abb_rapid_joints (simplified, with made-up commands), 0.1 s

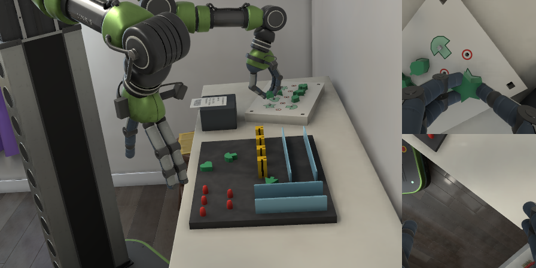R joints -8 58 17 6 -115 9, 665 -123 254, 0 0 -100, 100 0 0, 126, tips 0 -75 146, 12 74 147, -12 74 147. L joints 60 5 78 6 -111 14, 278 553 83, 5 19 -98, -28 -94 -20, 12, tips 0 15 144, 12 -14 146, -12 -14 146. Torso joints 824. Base. Camera 1334 -499 656, -73 53 -42, 63 77 -11
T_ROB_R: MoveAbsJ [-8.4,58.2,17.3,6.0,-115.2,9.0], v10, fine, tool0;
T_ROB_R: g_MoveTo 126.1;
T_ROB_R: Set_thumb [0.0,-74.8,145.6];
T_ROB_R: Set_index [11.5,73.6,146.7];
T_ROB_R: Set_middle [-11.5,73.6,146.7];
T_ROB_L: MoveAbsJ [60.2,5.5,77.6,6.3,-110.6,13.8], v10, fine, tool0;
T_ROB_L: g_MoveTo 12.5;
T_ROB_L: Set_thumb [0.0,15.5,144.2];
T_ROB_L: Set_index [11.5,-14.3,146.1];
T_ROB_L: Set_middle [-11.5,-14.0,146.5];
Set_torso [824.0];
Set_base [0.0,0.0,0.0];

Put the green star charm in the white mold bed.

T_ROB_R: MoveAbsJ [-8.3,58.2,17.5,5.9,-115.2,8.9], v10, fine, tool0;
T_ROB_L: MoveAbsJ [61.9,13.6,62.1,1.6,-112.1,2.9], v800, fine, tool0;
T_ROB_L: g_MoveTo 0.4;
T_ROB_L: Set_thumb [0.0,-2.6,136.3];
T_ROB_L: Set_index [11.5,1.6,139.2];
T_ROB_L: Set_middle [-11.5,3.9,138.5];
Set_base [0.0,-0.2,0.0];
